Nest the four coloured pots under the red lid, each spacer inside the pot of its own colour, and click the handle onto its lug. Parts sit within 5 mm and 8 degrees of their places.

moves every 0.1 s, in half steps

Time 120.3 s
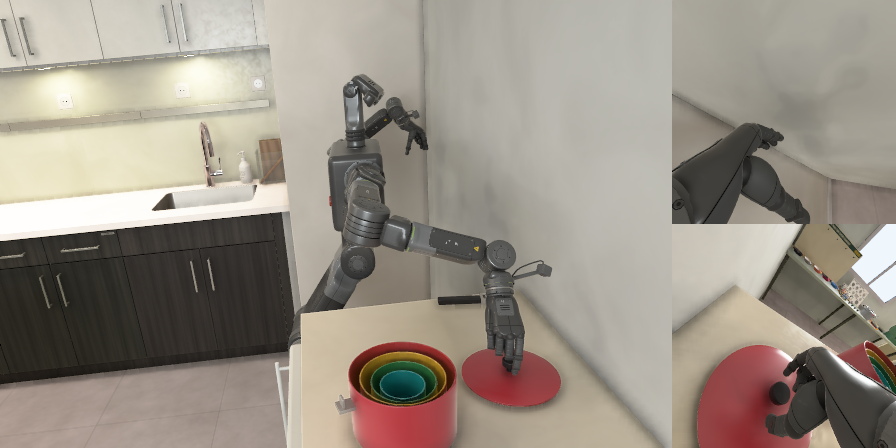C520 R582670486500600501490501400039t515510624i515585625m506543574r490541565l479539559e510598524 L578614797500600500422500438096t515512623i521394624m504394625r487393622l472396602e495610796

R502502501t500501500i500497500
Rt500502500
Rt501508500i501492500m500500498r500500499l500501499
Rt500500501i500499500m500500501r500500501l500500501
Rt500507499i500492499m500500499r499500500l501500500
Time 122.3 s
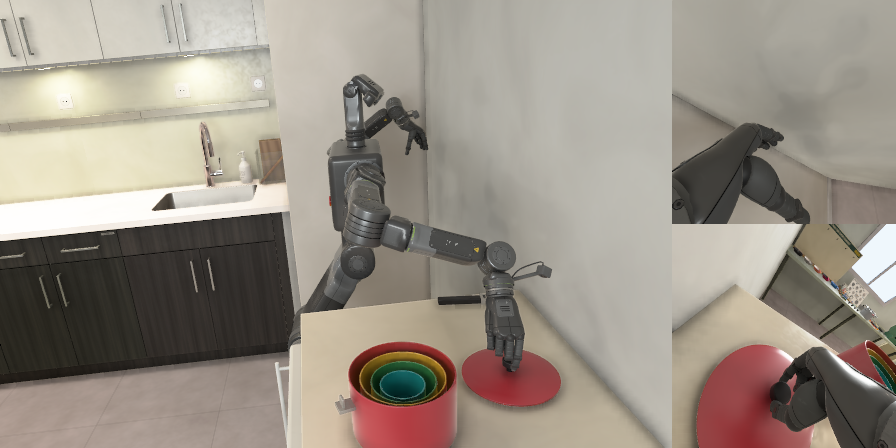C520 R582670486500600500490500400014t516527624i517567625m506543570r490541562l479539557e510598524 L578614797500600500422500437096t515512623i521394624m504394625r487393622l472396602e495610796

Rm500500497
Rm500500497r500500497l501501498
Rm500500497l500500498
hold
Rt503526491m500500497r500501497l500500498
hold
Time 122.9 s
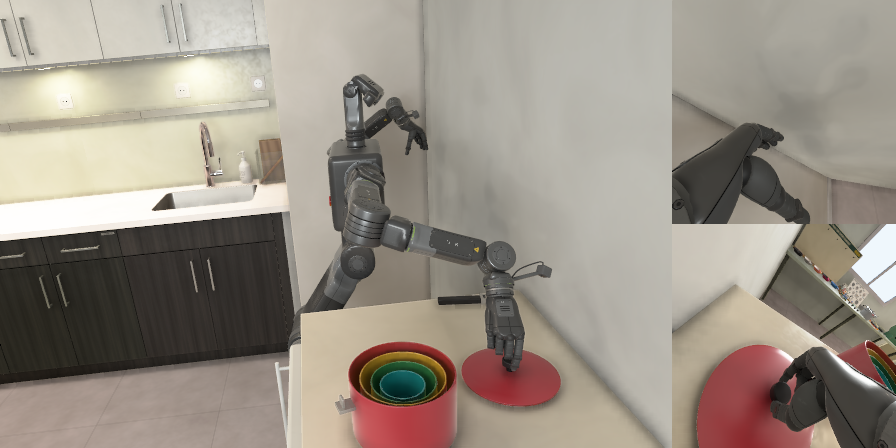C520 R582670486500600500490500400014t515527624i517567625m506544565r490541559l479540553e510598524 L578614797500600500422500437096t515512623i521394624m504394625r487393622l472396602e495610796

R503500500
Rm500501498r500501499l500501499
hold
hold
R500490500t504526491m500501500r500501499l500501499
R500478500
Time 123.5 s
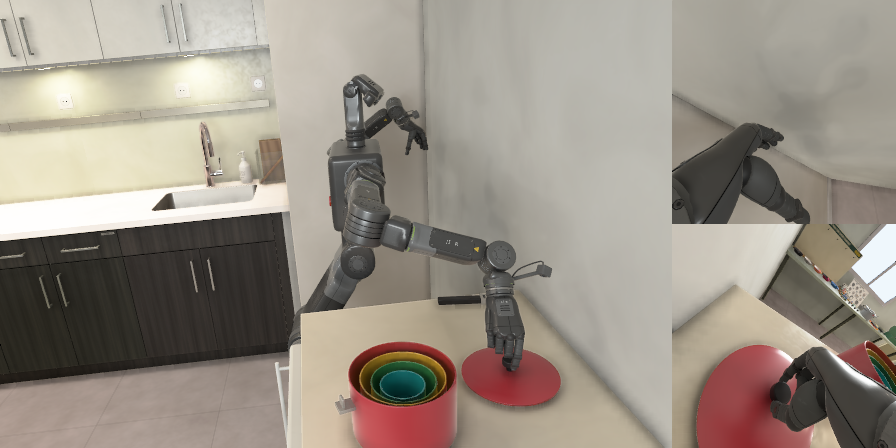C520 R582669486500600500490500400014t515527624i517567625m506545563r490542556l478541551e510598524 L578614797500600500422500437096t515512623i521394624m504394625r487393622l472396602e495610796

R498458499
R495440496
R483418492
R473406486
R464396481e458490505
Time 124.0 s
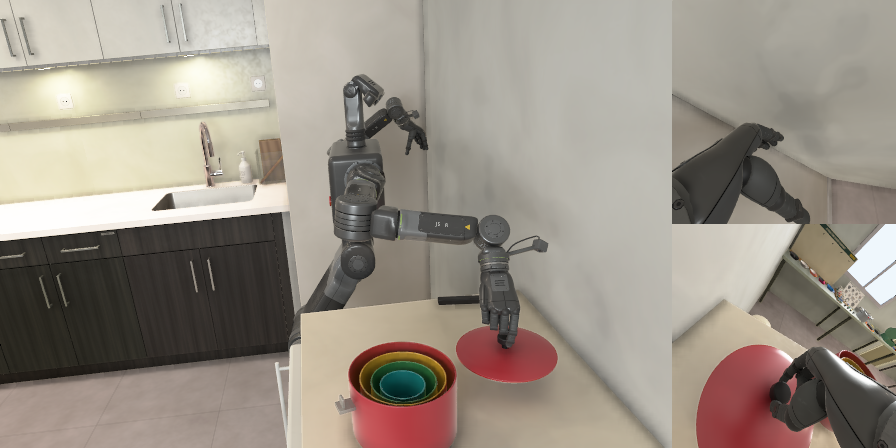C520 R578654484500600500490500400015t516527624i517567625m506545563r490543556l478542551e504594525 L578614797500600500422500438096t515512623i521394624m504394625r487393622l472396602e495610796

R458396479
R446408472
R429426464
R413458455
R402482449
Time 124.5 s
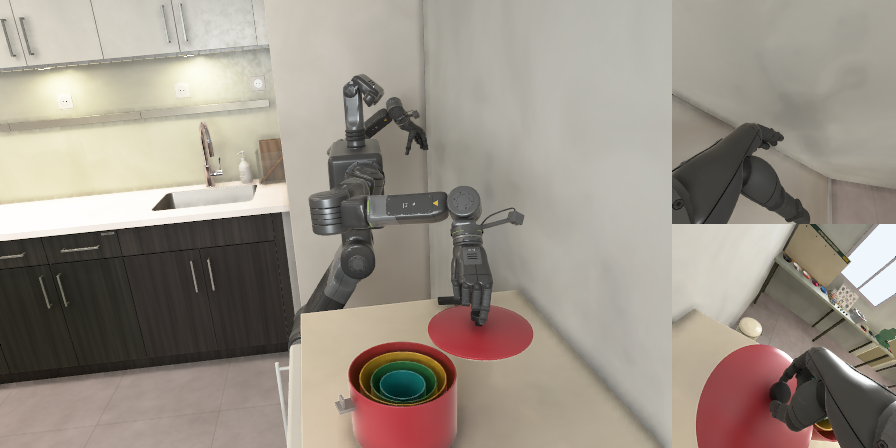C520 R562634476500600500490500400015t516527624i517567625m506545563r490543556l478542551e490591528 L578614797500600500422500437096t515512623i521394624m504394625r487393622l472396602e495610796

R396496447
R395498446
R397498446
R399498447e449502525
R404496451
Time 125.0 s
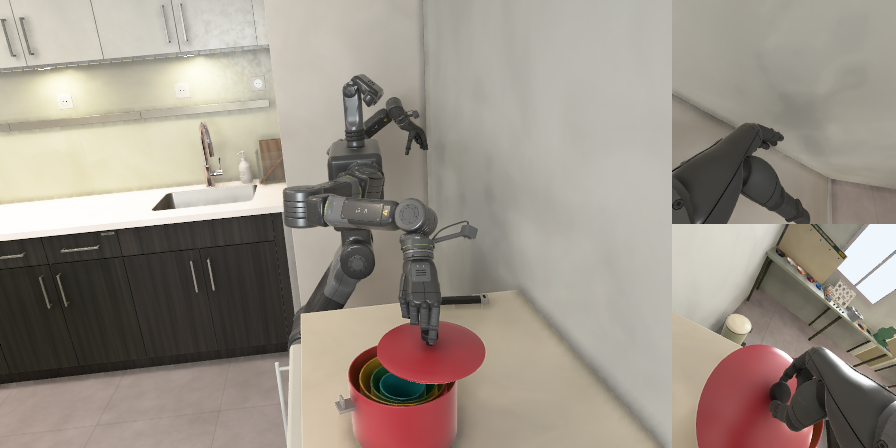C520 R532634461500600501491501400015t516527624i517567625m506545563r490543556l478542551e474588535 L577614797500600500422500437096t515512623i521394624m504394625r487393622l472396602e495610796

R416498458
R435502469
R459508480
R483506492
R497500497499502502500
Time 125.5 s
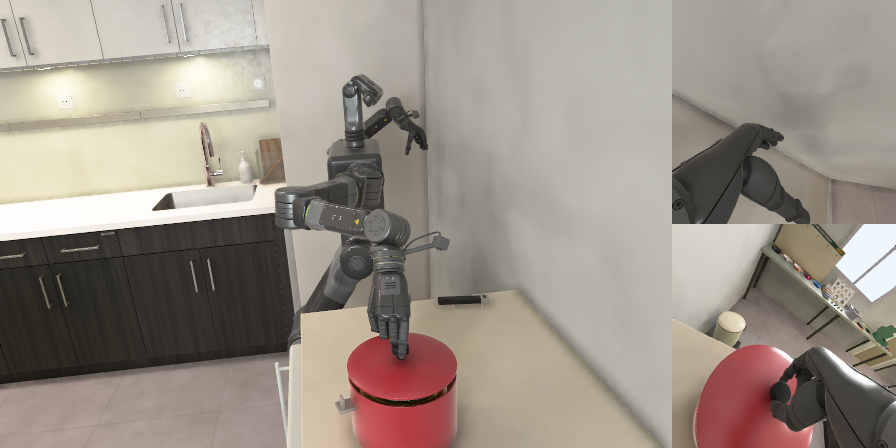C520 R519636455500600501490501400015t516527624i517567625m506545563r490543556l478542551e469589538 L577614797501600500422500437096t515512623i521394624m504394625r487393622l472396602e495610796

hold
R503496503
hold
Rt504526491
hold
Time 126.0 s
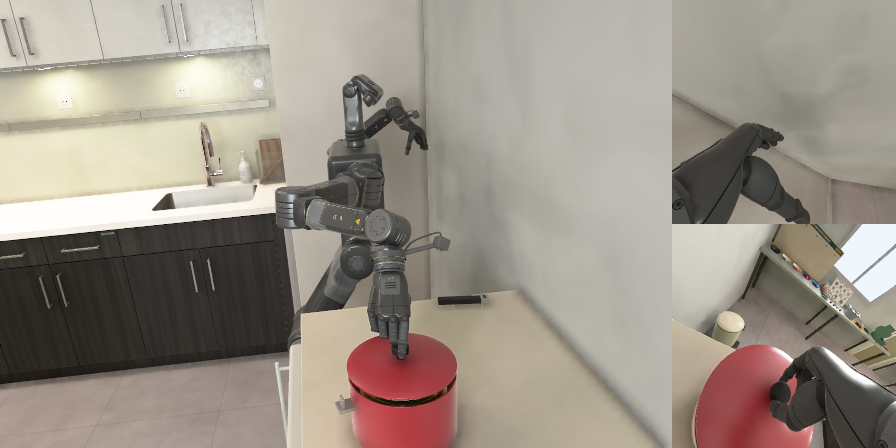C520 R519636455500600500490500401015t516527624i517567625m506545563r490543556l478542551e469589538 L577614797500600500422500438096t515512623i521394624m504394625r487393622l472396602e495610796

R503494503
hold
hold
hold
R502510504
R502522507499498502500
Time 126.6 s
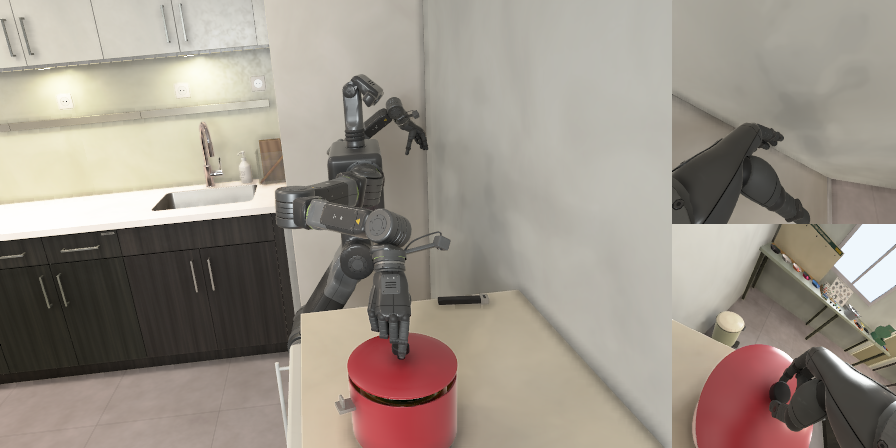C520 R520636455500600500490500401015t517527624i517567625m506545563r490543556l478542551e469589538 L578614797500600500422500437096t515512623i521394624m504394625r487393622l472396602e495610796

R503524505
R503516503
R503508503
hold
hold
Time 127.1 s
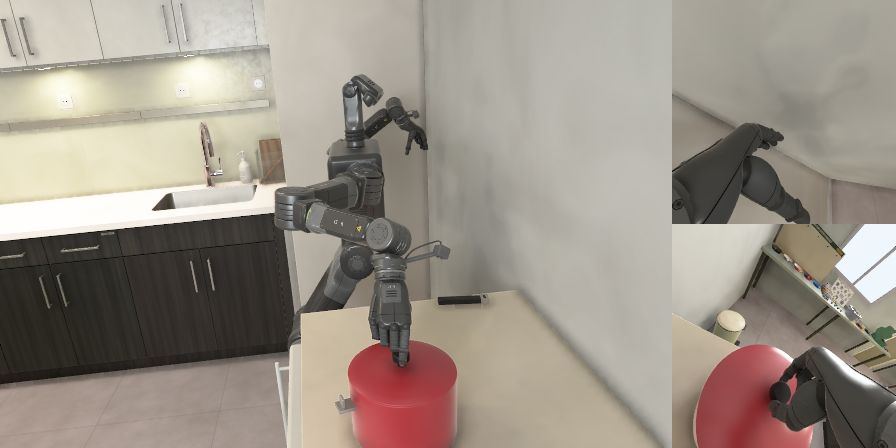C520 R520640456499600500491500400015t517527624i517567625m506545563r490543556l478542551e468589538 L577614797500600500422500437096t515512623i521394624m504394625r487393622l472396602e495610796

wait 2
R503502500t502514496i501486496
Rt500501500i500499500
Rt500499500i500501500
Rt500499500i500502500
Rt500498500i500502500
Rt500498500i500502500
Rt500491500i500508500m500499504r500500503l500499503
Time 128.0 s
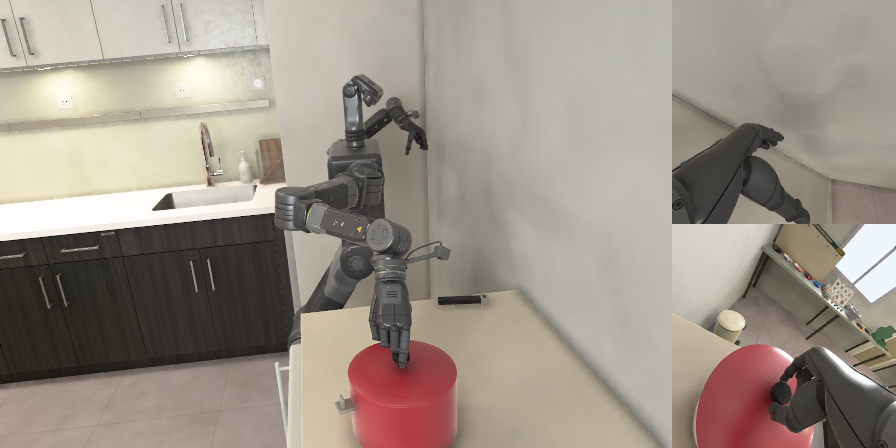C520 R520641455499600500491500400020t517523624i516571625m506545563r490543556l478542551e468589538 L578614797500600500422500437096t515512623i521394624m504394625r487393622l472396602e495610796

Rt499490500i499507500m500498507r500499504
Rt499493500i499506500m500498507r500498507l501498506
Rt499498500m500499507l501499503
R503488503t499497500i499504500m500500505r499500504l500500502
R505468504r500500502l500500502
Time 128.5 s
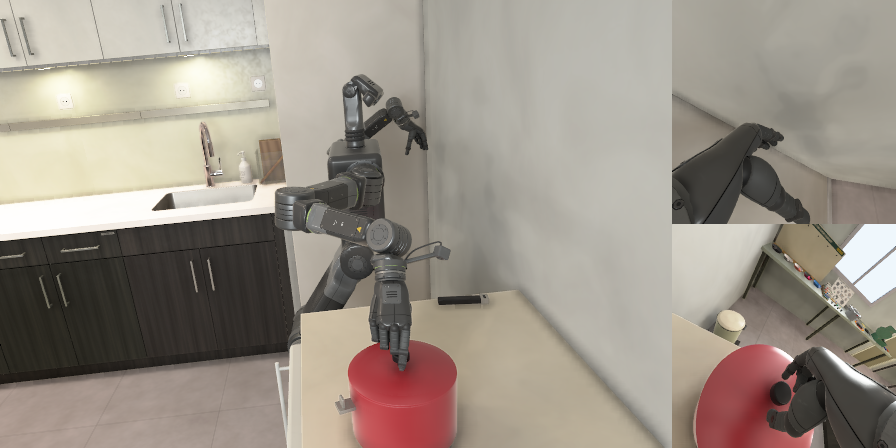C520 R520641455499600500491500400031t516515624i515578625m506543572r490541563l479540556e468589538 L577614797500600500422500437096t515512623i521394624m504394625r487393622l472396602e495610796

R514454521r500500502
R533450552i500501500
R550462579r500500502l500500502
R558480593e487494510
R561500600
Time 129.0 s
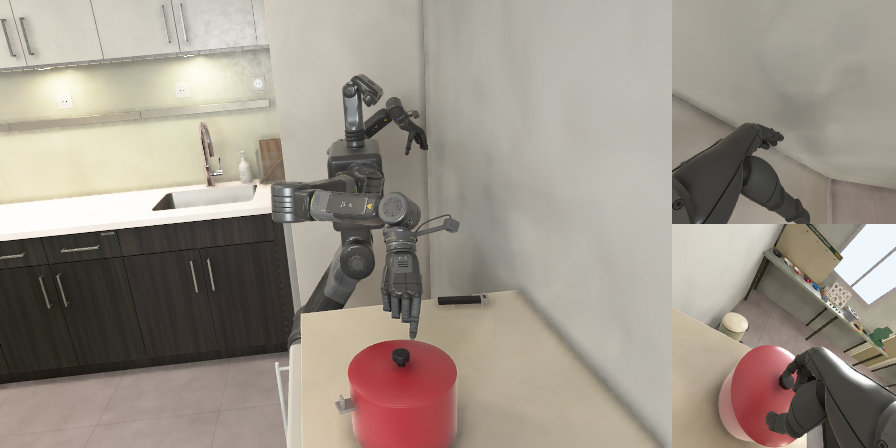C520 R528631469499600499491499400035t515512624i515581625m506543574r490541566l478540559e466586540 L577614797500600500422500437096t515512623i521394624m504394625r487393622l472396602e495610796

R563516600l501499501
R560526597r500499500
R563534597
R560536595
R560538595e529508480
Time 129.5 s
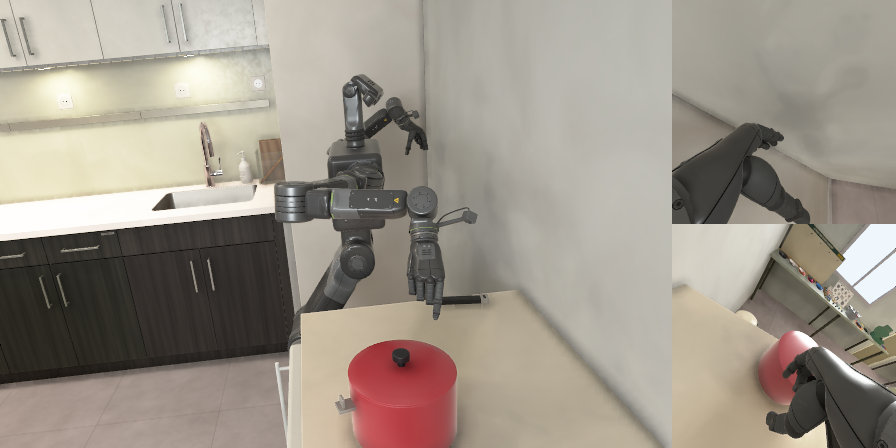C520 R542637492499600499491499400035t515512624i515581625m506543574r490540566l479539560e469586538 L578614797500600500422500437096t515512623i521394624m504394625r487393622l472396602e495610796

R560538597501498498500e537514476
R560536595e548516472
R560536595
R560538595
R560538595
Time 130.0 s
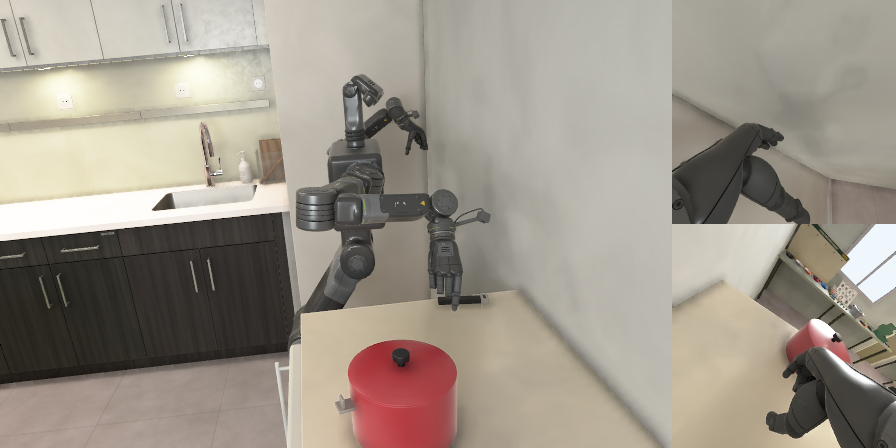C520 R558647518500600499491499400035t515512624i515581625m506543574r490540566l479539560e484589530 L577614797500600500422500437096t515512623i521394624m504394625r487393622l472396602e495610796

R560538595
R558538593
R560536595502498501500
R560536595
R560536595
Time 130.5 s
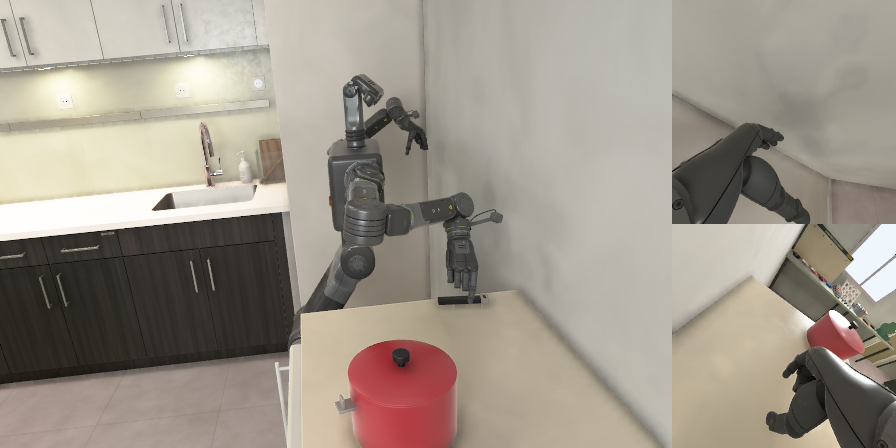C520 R573657543500600499492499400035t515512624i515581625m506543574r490540566l479539560e512598524 L578614797500600500422500437096t515512623i521394624m504394625r487393622l472396602e495610796

R558538593
R557538595e628530523
R555534591e623512532
R552528578e609506539
R543526565e585508535
